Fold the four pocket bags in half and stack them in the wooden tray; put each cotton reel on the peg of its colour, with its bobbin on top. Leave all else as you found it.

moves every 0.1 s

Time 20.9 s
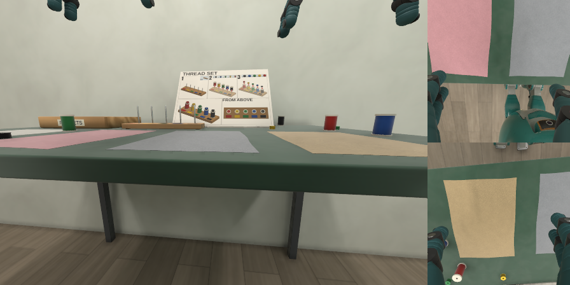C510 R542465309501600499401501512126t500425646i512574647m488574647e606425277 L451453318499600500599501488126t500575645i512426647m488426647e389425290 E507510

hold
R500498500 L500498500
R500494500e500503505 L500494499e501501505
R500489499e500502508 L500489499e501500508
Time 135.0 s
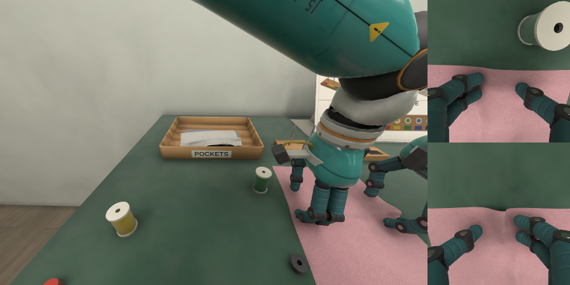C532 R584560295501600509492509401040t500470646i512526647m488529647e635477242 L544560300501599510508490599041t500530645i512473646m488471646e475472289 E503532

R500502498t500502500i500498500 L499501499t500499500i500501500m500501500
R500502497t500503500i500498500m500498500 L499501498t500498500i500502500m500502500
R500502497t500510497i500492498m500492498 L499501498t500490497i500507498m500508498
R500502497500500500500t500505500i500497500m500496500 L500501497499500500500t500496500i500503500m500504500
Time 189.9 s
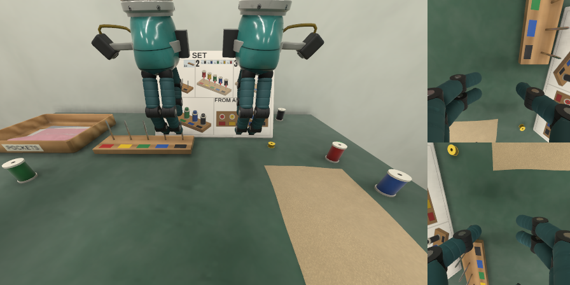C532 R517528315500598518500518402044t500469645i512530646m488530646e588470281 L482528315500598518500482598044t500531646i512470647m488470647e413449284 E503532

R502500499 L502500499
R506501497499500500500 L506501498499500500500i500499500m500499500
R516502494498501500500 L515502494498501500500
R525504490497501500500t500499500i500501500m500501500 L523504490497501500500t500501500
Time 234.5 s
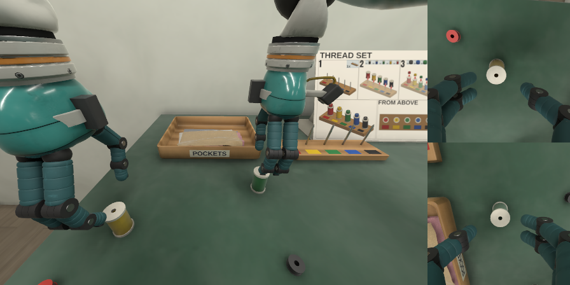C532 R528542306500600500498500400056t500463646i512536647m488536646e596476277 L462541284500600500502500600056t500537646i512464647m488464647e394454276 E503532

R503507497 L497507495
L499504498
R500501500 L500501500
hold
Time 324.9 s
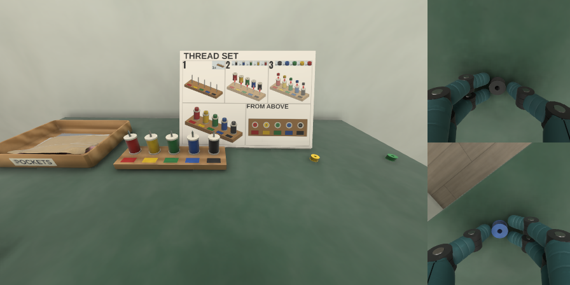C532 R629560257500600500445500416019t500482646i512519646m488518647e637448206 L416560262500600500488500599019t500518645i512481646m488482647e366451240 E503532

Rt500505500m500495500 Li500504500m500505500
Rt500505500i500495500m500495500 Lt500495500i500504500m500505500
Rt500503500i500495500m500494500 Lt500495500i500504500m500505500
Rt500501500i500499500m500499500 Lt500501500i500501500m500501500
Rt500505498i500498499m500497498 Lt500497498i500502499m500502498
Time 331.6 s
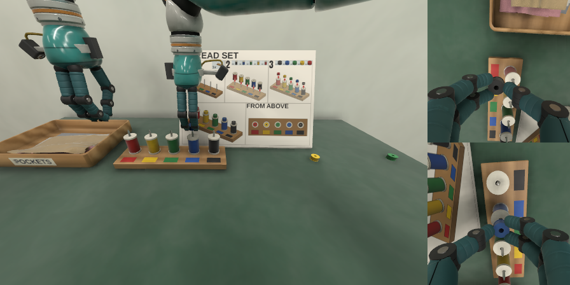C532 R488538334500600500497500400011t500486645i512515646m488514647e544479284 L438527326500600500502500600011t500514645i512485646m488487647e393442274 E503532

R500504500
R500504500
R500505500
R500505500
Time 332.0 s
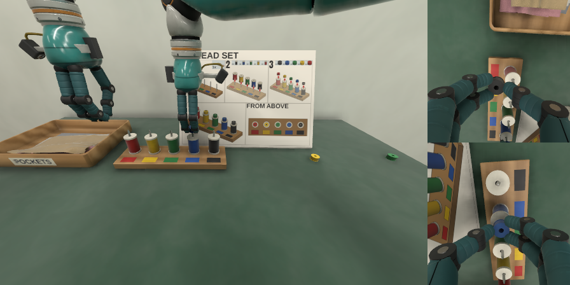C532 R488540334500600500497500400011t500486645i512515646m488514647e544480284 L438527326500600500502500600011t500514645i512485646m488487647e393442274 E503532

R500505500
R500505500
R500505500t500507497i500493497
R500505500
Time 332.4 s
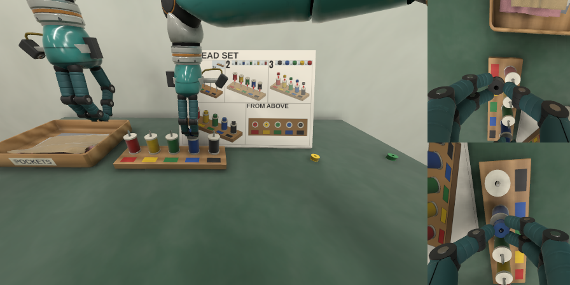C532 R488542334500600500497500400011t500486645i512515646m488514647e543481284 L438527326500600500502500600011t500514645i512485646m488487647e393442274 E503532

Re498497500
R500502500
hold
Lt500493497i500507497m500507497
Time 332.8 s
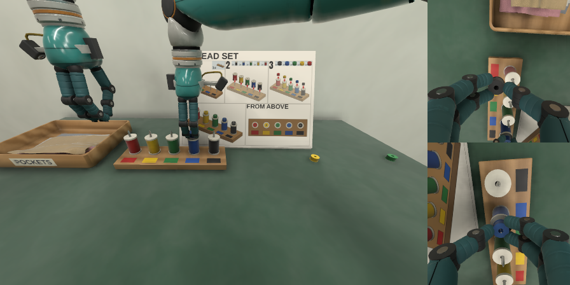C532 R488543334500600500497500400011t500486645i512514646m488514646e543481284 L438528326500600500502500600011t500514645i512485646m488487647e393442274 E503532

hold
hold
hold
hold
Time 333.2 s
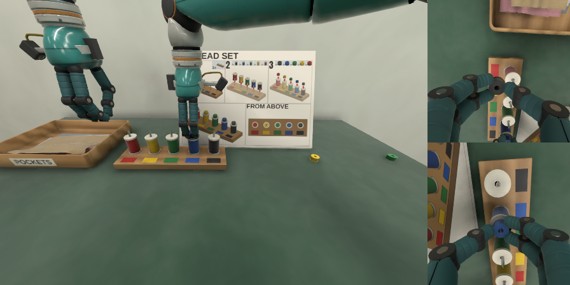C532 R488543334500600500497500400011t500486645i512514646m488514646e543481284 L438528326500600500502500600011t500514645i512485646m488487646e393442274 E503532

R500501500t500506498i500496499m500495499
Rt500502499i500498499m500498499 Li500505499m500506498
Rt500499500i500501500m500501500
Rt500498500i500502500m500502500
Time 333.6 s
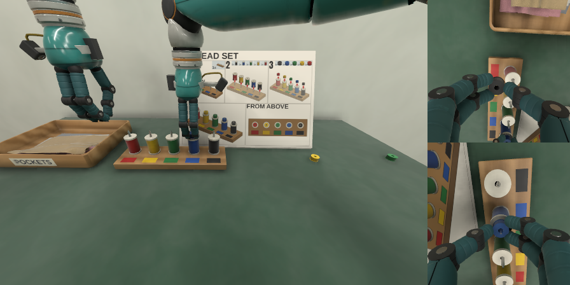C532 R488543334500600500497500400013t500485646i512516646m488515647e543481284 L438528326500600500502500600011t500514645i512485646m488487646e393442274 E503532

Rt500497500i500503500m500504500
Rt500496500i500504500m500504500
Rt500491500i500508500m500508500
Ri500506500
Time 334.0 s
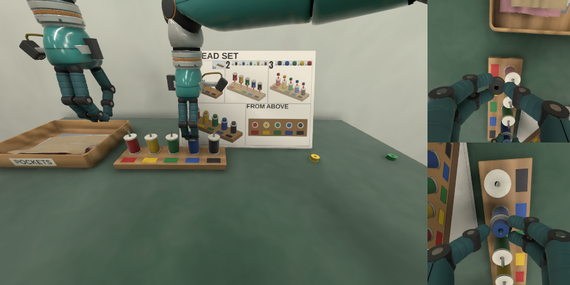C532 R488543334500600500497500400025t500478646i512521646m488520647e543481284 L438528326500600500502500600011t500514645i512485646m488487646e393442274 E503532

hold
Rt500498500
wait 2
Ri500501501m500501500
R500496500
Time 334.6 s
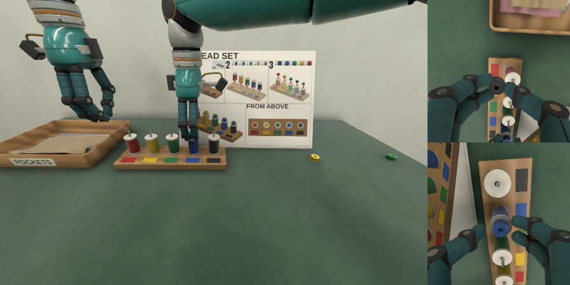C532 R488543334500600500497500400032t500475646i512524647m488524647e543481284 L438528326500600500502500600011t500514645i512485646m488487646e393442274 E503532

R500492500t500499500i500502501m500502500
R500487500i500501500m500501500
R500486500
R500491500t500499500
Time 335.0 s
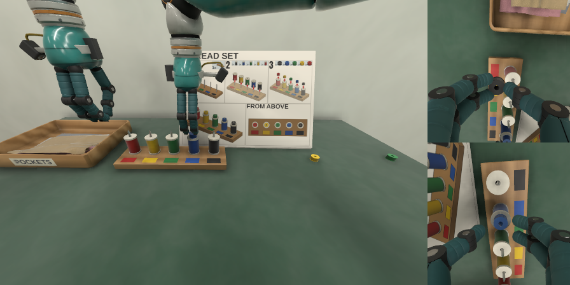C532 R488538334500600500497500400034t500474646i512525647m488525647e544479284 L438528326500600500502500600011t500514645i512485646m488487646e393442274 E503532

R500497500
hold
Lt500493498i500506498
hold
R501499500
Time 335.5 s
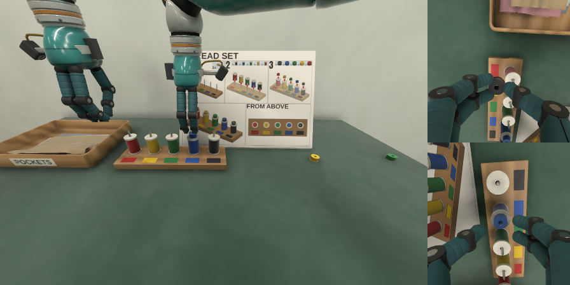C532 R488538334500600500497500400035t500473646i512525647m488525647e544479284 L438528326500600500502500600011t500514645i512485646m488487646e393442274 E503532

R503498499 L501500501
R509494498 L503500501
R516491497t500499500i500501500m500501500 L506500501
R526490496 L511501502
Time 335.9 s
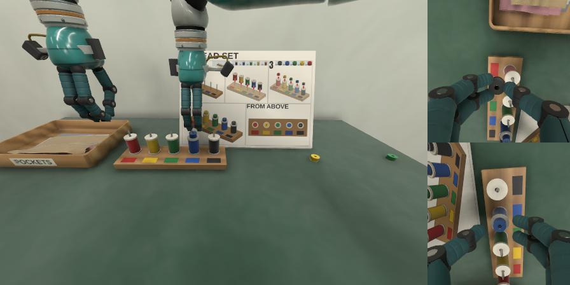C532 R492535334500600500497500400035t500473646i512525647m488525647e549478285 L440528327500600500502500600011t500514646i512485646m488487646e394442274 E503532

R534492495499502499500 L515501503
R542495495499504500500 L519502503499501500500e514498509
R546498494500506500500i500501500m500501500 L521502503
R549500494500506500500 L524502503500500500500
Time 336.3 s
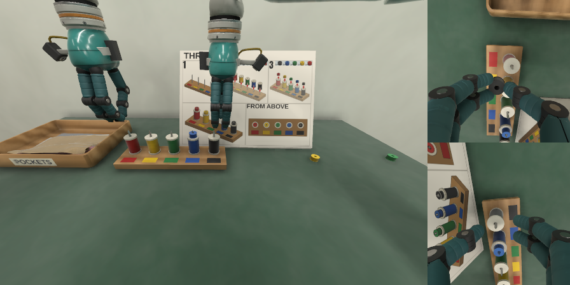C532 R509533331500600501492500400036t500473646i512526647m488526647e567480285 L447528328500600500503500600011t500514646i512485646m488487646e400442278 E503532

R550501494499506500500t500499500 L525502503
R551501495499506500500e545500489 L524503503
R550502495499506500500i500501500m500501500 L524503503
R550501495500506500500 L524503503
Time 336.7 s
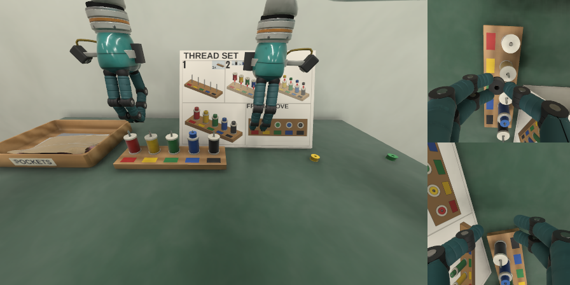C532 R530533329500600500483500401038t500472646i512527647m488527647e587480280 L457529329500600500502500600011t500514646i512485646m488487646e407443283 E503532

R550502495500506500500t500499500 L524503503
R550502495499506500500 L524503503
R550503496499506500500 L523502503
R549504499500507499500 L522502503500500499500
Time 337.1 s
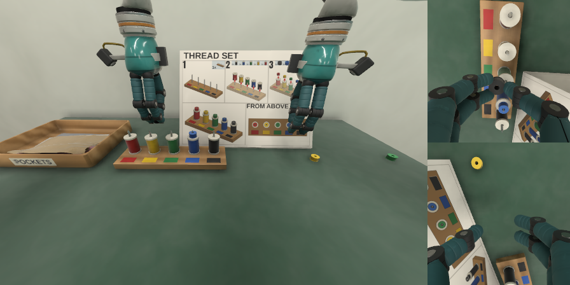C532 R552534326499600500474500403039t500471646i512528647m488528647e603481272 L468531331500600500502500600011t500514646i512485646m488487646e415445286 E503532

R548505501500507499500i500501500m500501500 L522502502
R548506502500507500500 L521503502
R548507502500508500500 L521502502
R548507502500508500500 L521502502499500500500
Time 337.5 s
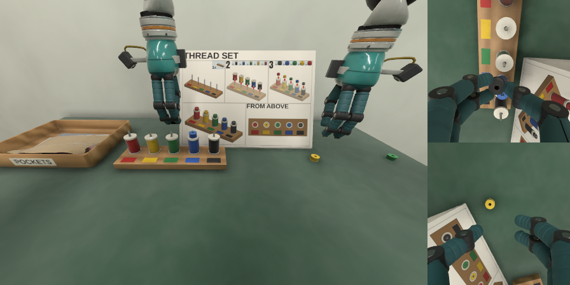C532 R573537327500600500464500407040t500471646i512528647m488528647e613480264 L477532332500600500502500600011t500514646i512485646m488487646e422446289 E503532

R548507503500507500500t500499500 L520502502
R548507502500507500500e515495486 L520503502
R547507502500507500500 L520503502500500499500
R547507503500507499500 L520502502
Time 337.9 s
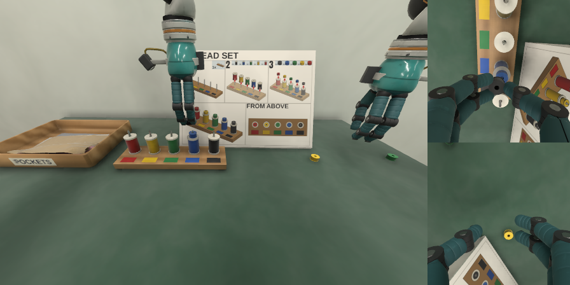C532 R593539327500600500454500411041t500470646i512528647m488528647e619479258 L486533333501600499502501600011t500514646i512485646m488487646e429449291 E503532

R545508503500507499500 L518502502
R541509503500505500500 L516503502
R537510503500503500500 L513503501
R533511503 L510503501
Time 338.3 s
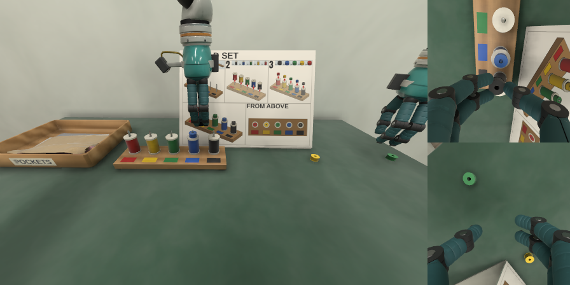C532 R611543328499600499447499415041t500470646i512528647m488528647e621480255 L493534333501600499502501600011t500514646i512485646m488487646e436451292 E503532

R531511503501502499500 L509504501
R529512503 L508504501
R527512503500502500500 L509504501
R522511503500501500500 L508504501
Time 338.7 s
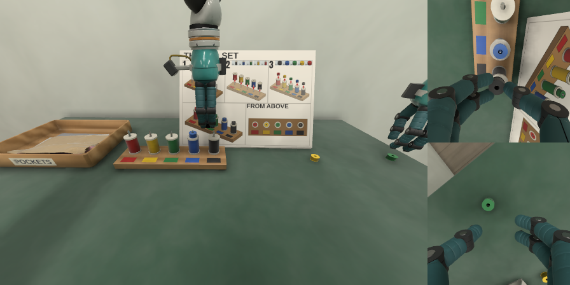C532 R624548329499600500445499416041t500470646i512528647m488528647e620482256 L497535334501600499502501600011t500514646i512485646m488487646e439452292 E503532

R517509502 L507505500
R511508501 L506504499
R507507501 L505503500
R504504501 L503502501
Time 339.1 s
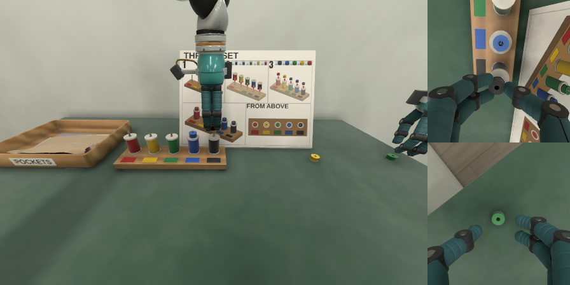C532 R629552330499600500445500416041t500470646i512528647m488528647e619483257 L499537334501600499502501600011t500514646i512485646m488487646e442454293 E503532

R502502501
hold
hold
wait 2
R500501500t500501500
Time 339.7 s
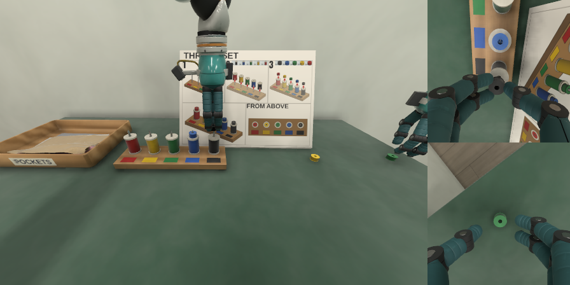C532 R630552330500600500445500416041t500470646i512528647m488528647e619483257 L499537334501600499502501600011t500514646i512485646m488487646e442454293 E503532

R500504500 L500500500499500500500
R500508500i500499500m500499500 Lt500492497m500505499
R500511500t500505499i500496499m500496499 L501501501
R499512500t500503500i500497500m500497500 L501502501
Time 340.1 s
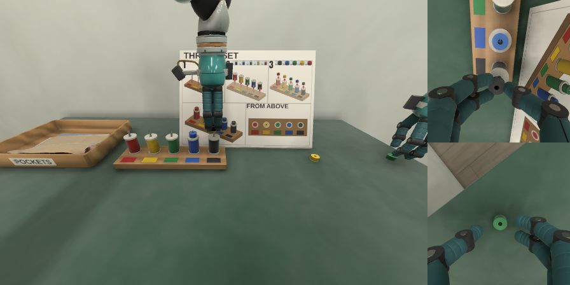C532 R630555330500600500445500416039t500472646i512528647m488528647e618485258 L500537334501600498502502600011t500514645i512485646m488487647e443455293 E503532

R500511500t500504499i500497499m500497499 L501503500
R500509500t500501500i500498500m500498500 L500503500
R500507501t500503499i500498499m500497499 L500503500
R499506501t500500501i500499500m500499500 L500504500
